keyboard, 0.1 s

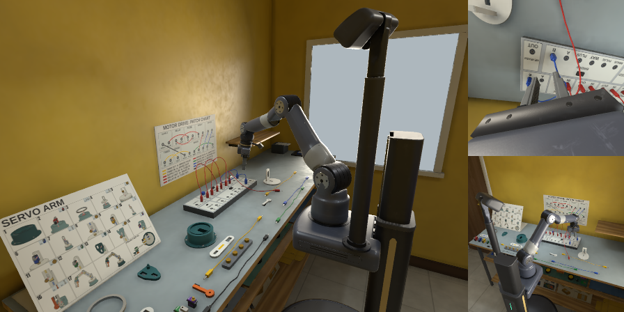R 44 478 1455, -11 99 1, -4 0 -100, 30. Base. Camera 606, -1 27 96, 100 3 0

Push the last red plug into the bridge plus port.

> d17 f4 s6 k1 e2 l6
